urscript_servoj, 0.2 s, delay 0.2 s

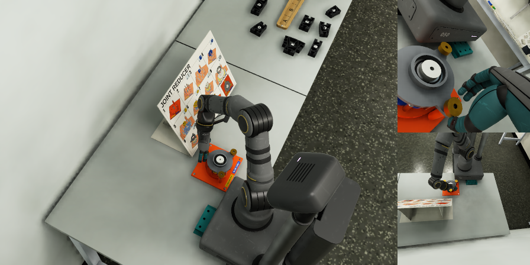R joints 51 29 17 111 14 73 -151, 322 -131 77, 0 1 -100, -32 95 1, 35, tips 9 15 104, 18 63 105, 3 63 105. Torso joints 587. Base. Camera 24 613 1598, 20 -46 -86, -88 -47 4
servoj([0.8973, 0.5027, 0.2970, 1.9317, 0.2462, 1.2701, -2.6308])
rq_move(144)
set_thumb([0.009, 0.015, 0.104])
set_index([0.018, 0.063, 0.105])
set_middle([0.003, 0.063, 0.105])
set_torso([0.587])
set_base([0.000, 0.000, 0.0000])

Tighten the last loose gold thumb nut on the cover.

servoj([0.9126, 0.5070, 0.2861, 1.9151, 0.2341, 1.2873, -2.6473])
rq_move(145)
set_thumb([0.012, 0.016, 0.104])
set_base([0.000, 0.000, -0.0001])
